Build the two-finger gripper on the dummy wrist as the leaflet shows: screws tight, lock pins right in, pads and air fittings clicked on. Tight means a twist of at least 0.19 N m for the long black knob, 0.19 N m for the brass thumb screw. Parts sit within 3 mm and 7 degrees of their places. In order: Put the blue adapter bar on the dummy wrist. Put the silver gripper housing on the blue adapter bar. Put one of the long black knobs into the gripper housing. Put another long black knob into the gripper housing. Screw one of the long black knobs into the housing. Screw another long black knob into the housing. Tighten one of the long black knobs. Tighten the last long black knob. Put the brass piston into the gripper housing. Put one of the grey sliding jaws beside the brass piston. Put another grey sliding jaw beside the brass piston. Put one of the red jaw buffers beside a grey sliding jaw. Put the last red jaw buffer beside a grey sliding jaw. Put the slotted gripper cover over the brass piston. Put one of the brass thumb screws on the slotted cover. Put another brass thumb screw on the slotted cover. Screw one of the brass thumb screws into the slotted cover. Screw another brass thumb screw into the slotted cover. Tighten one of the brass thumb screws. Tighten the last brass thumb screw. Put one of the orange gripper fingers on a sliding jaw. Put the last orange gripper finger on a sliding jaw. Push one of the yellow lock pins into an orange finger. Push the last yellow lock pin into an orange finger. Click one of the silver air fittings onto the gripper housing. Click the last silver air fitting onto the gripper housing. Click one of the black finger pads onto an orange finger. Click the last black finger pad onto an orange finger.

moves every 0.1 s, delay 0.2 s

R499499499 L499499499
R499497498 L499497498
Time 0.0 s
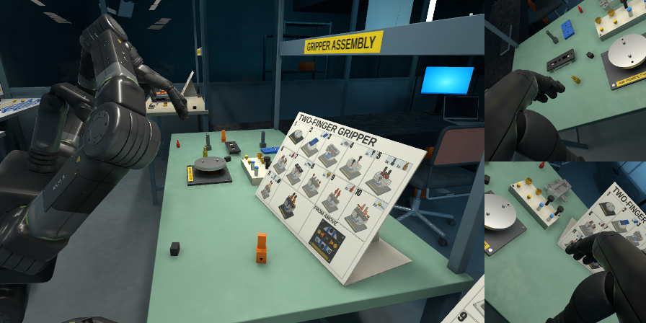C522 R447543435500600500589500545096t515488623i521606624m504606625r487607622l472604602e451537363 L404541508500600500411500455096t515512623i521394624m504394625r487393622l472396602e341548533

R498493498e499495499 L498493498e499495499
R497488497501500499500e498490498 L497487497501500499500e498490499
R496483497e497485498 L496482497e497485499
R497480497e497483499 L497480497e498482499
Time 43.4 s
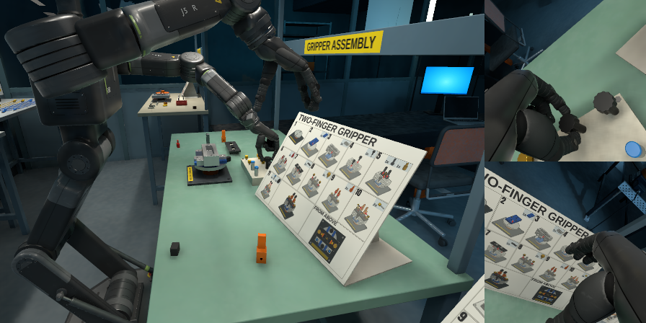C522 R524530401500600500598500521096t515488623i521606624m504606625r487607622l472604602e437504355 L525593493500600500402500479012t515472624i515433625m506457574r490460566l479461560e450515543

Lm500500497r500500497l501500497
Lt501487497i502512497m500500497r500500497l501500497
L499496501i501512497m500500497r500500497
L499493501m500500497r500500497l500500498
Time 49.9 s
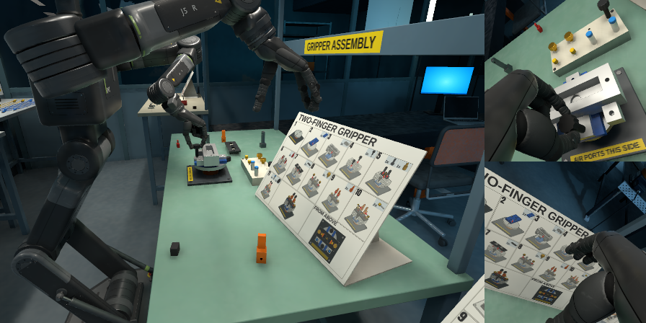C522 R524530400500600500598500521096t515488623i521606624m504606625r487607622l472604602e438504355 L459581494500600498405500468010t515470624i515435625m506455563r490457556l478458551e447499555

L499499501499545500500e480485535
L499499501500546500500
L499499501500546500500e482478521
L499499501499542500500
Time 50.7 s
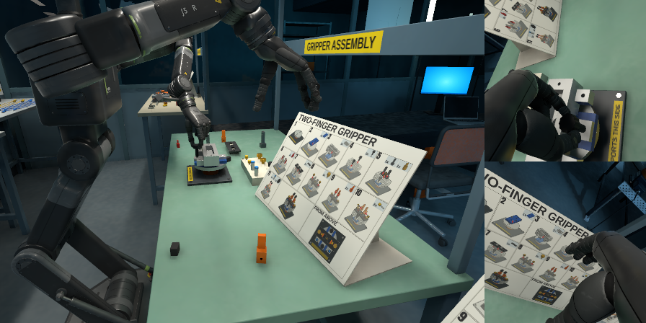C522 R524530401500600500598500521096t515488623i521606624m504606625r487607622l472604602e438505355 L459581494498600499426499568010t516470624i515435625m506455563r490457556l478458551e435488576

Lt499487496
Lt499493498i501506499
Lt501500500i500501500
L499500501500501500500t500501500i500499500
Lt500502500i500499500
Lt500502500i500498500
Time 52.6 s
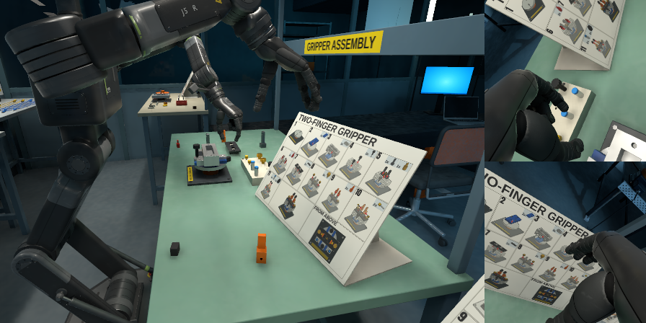C522 R524530400500600500598500521096t515488623i521606624m504606625r487607622l472604602e438505355 L493572487499600499409499540024t515481624i515426625m506456574r490459565l478460558e442484560

L553516488501484499500
L548520488501485498500e511536458
L538524492500487498500e507543465
L525527496500491499500e503543474
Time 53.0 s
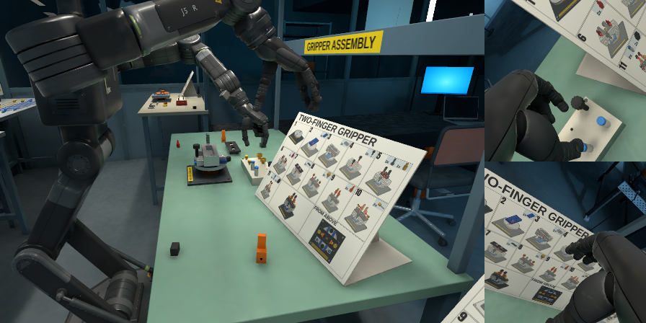C522 R524530401500600500598500521096t515488623i521606624m504606625r487607622l472604602e437505355 L515577482498600500402498519024t515481624i515426625m506457574r490460566l479461559e449499548

L513522500500494499500e501532483
L504512501e500516491
Le500507497
hold
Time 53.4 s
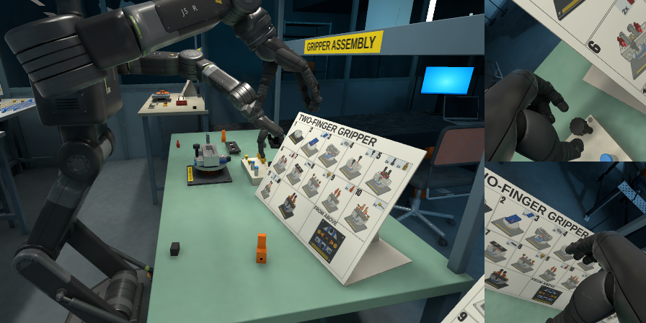C522 R524530401500600500598500521096t515488623i521606624m504606625r487607622l472604602e437505355 L527587480499600500400499505024t515481624i515426625m506457574r490460566l479461559e451515537

hold
L499507501
L499514501501501499500t500497500i500502500e497517499
L498516501t500495500i500504500e498521497
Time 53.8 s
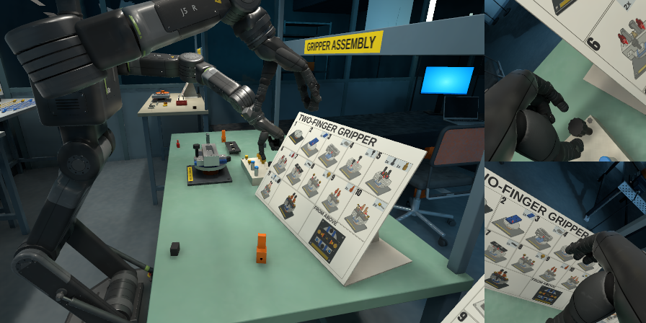C522 R524530401500600500598500521096t515488623i521606624m504606625r487607622l472604602e437505355 L527587480499600500400499505024t515481624i515426625m506457574r490460566l479461559e451515537

L498511502i500504500e498516499
L499505501t500498500i500501500
Lt500494499i501506499m500500499r500499499l500500499
Lt500499500i500501500m499500500r500499500l501500500
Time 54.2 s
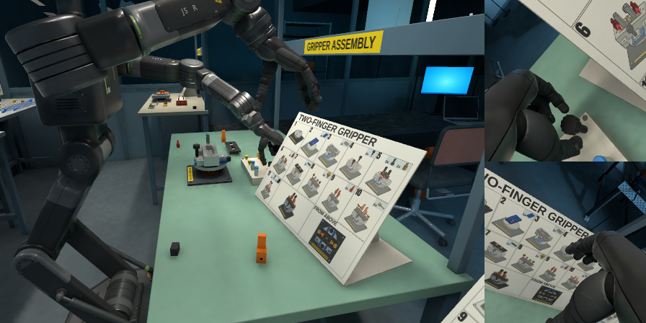C522 R524530401500600500598500521096t515488623i521606624m504606625r487607622l472604602e437505355 L527593480500600501400500506019t515477624i515429625m506457574r490460566l479461559e450521537

Lt500495499i500505499m500500499r500500499l500500499
Lt499500501i499499501m500500501r500500501l500500501
Lt499497500i499503500
Lt500497501
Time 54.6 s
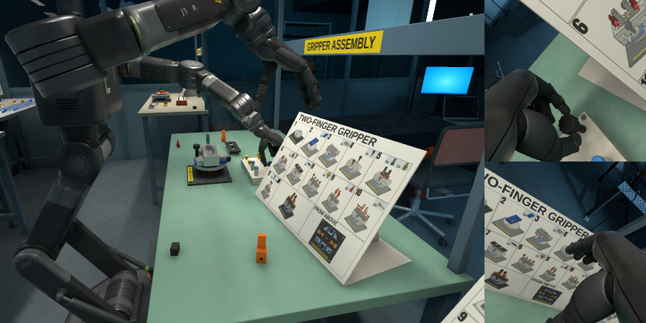C522 R524530401500600500598500521096t515488623i521606624m504606625r487607622l472604602e437505355 L527593480500600501400500506014t516473624i516432625m506457574r490459565l479461559e450522537

Lt500495500i500505500
Lt500499500i501500500
Lt500495498i501505499m500500499r500500499l501500499
Lt501490497i502511497m500500497r500500497l501500497
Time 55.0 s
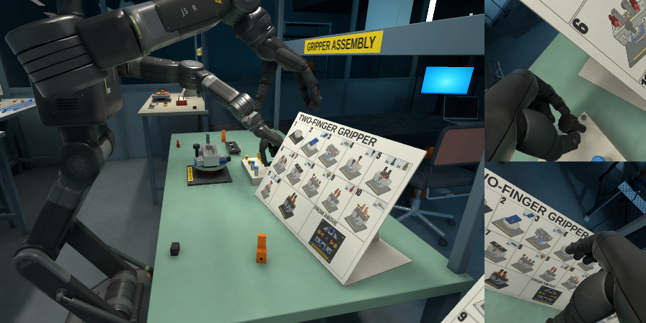C522 R524530401500600500598500521096t515488623i521606624m504606625r487607622l472604602e437505355 L527593480500600501400500506011t515471625i515433626m506457574r490460566l478461560e450522537

Lt501486496i501514496
L498496501m500500497r500500497l501500497
L498493501t501486496m500500497r500500497l501500497e500503500
L499488501i502513496m500500497e498502504
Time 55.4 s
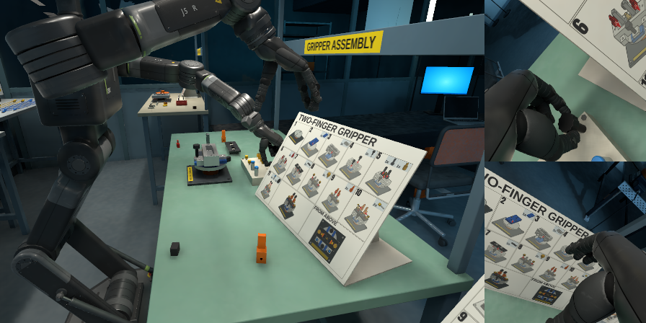C522 R524530401500600500598500521096t515488623i521606624m504606625r487607622l472604602e437505355 L527593480500600501400500506009t515470624i516434625m506457572r490460564l479461557e450522537

L498485501m500500497r500500497l500500498e499501504
L499480501m500500497r500500497l500500498e500500503
L499477501e500499503
L499483501m500500497r500499497l500499498
